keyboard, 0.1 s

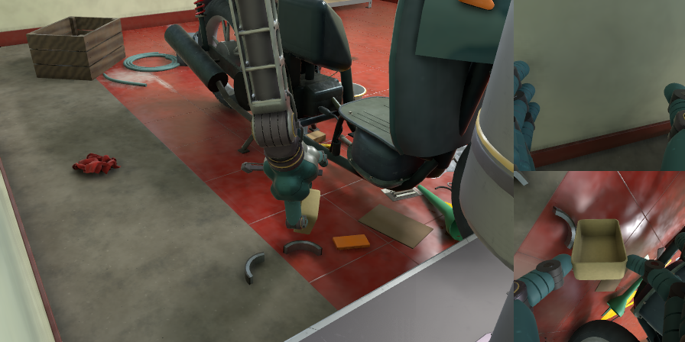R 128 672 978, 26 84 47, 18 -52 83, 81, tips 0 -56 232, 37 124 232, 0 53 234, -37 125 232. L 117 469 -31, -93 19 -30, -31 -3 95, 202, tips 0 120 232, 37 -117 234, 0 -117 234, -37 -117 234. Camera 853, 0 51 86, 100 0 0

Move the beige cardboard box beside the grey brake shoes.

R> a14 f1 s5 i1 q3 j3 x15
